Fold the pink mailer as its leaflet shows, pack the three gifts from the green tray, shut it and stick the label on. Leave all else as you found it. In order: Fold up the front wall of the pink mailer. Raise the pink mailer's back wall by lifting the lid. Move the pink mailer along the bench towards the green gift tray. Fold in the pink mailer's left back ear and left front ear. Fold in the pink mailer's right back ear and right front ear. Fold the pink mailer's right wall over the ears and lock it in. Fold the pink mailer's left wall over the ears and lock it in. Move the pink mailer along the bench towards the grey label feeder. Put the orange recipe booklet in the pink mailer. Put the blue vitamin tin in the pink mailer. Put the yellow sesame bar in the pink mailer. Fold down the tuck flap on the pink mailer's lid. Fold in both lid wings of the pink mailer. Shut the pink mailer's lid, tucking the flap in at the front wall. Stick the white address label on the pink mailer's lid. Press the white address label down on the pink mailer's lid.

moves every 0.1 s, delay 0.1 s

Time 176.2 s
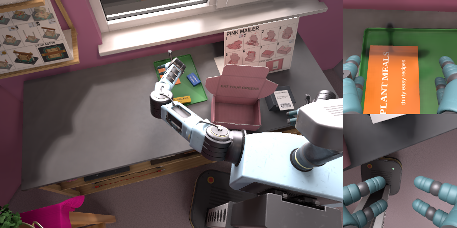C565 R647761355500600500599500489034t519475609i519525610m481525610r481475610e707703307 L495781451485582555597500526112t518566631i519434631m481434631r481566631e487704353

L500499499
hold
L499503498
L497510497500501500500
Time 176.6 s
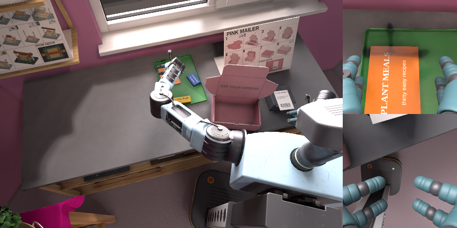C565 R647761355500600500599500489034t519475609i519525610m481525610r481475610e706703307 L495781452485582555597500526112t518566631i519434631m481434631r481566631e487704353

L497515497
L498517497
L501513498
L503508499
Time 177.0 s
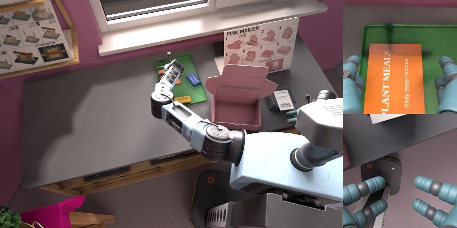C565 R647761355500600500599500489034t519475609i519525610m481525610r481475610e706703307 L495785451486582555597500525112t518566631i519434631m481434631r481566631e488706353

L507503501
L508501501
L508501501
Lm500503501
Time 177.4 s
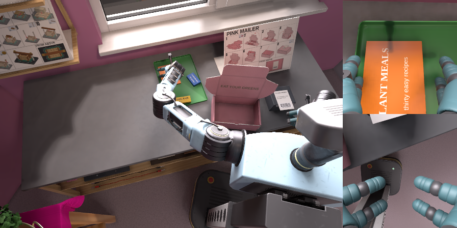C565 R647761355500600500599500489034t519475609i519525610m481525610r481475610e706703307 L496788451486582555597500525112t518566631i519434631m481432630r481566631e490707354

hold
hold
Lm500505502
Lm500506502
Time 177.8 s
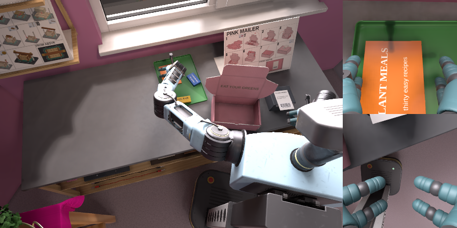C565 R647761355500600500599500489034t519475609i519525610m481525610r481475610e706703307 L497788452485582555597501525112t518566631i519434631m481431630r481566631e490707354

hold
Lm500506502
Lm500506502
hold
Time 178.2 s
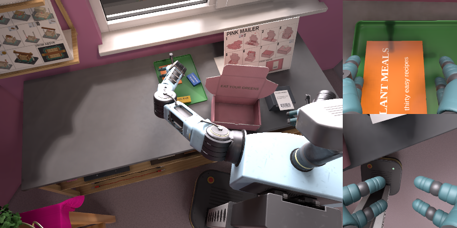C565 R647761355500600500599500489034t519475609i519525610m481525610r481475610e706703307 L497788452485582555597501525112t518566631i519434631m481433630r481566631e490707355

L500500498
L496501497m500505502
L495502496
L495503496
